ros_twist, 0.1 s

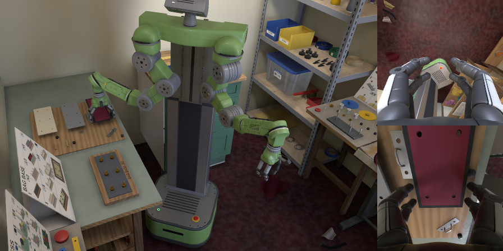R 52 -506 858, 0 -1 -100, -65 76 0, 106, tips 18 -61 147, 18 62 147, -18 62 147, -18 -62 147. L 325 472 945, 0 0 -100, 85 -52 0, 40, tips 18 28 147, 18 -28 146, -18 -28 146, -18 28 146. Base. Camera 1493 362 2031, -78 -18 -60, -26 97 4

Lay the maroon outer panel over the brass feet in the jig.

right_twist: {linear: {x: 0.000, y: 0.000, z: 0.000}, angular: {x: 0.00, y: 0.00, z: 0.00}}
right_gripper: {position: 0.082}
right_thumb: {thumb_x: 0.000, thumb_y: 0.000, thumb_z: 0.000}
right_index: {index_x: 0.000, index_y: -0.051, index_z: 0.000}
right_middle: {middle_x: 0.000, middle_y: -0.052, middle_z: 0.000}
right_ring: {ring_x: 0.000, ring_y: 0.047, ring_z: 0.000}
left_twist: {linear: {x: 0.000, y: 0.000, z: 0.000}, angular: {x: 0.00, y: 0.00, z: 0.00}}
left_gripper: {position: 0.040}
left_thumb: {thumb_x: 0.000, thumb_y: 0.000, thumb_z: 0.000}
left_index: {index_x: 0.000, index_y: 0.000, index_z: 0.000}
left_middle: {middle_x: 0.000, middle_y: 0.000, middle_z: 0.000}
left_ring: {ring_x: 0.000, ring_y: 0.000, ring_z: 0.000}
cmd_vel: {linear: {x: 0.000, y: 0.000}, angular: {z: 0.00}}
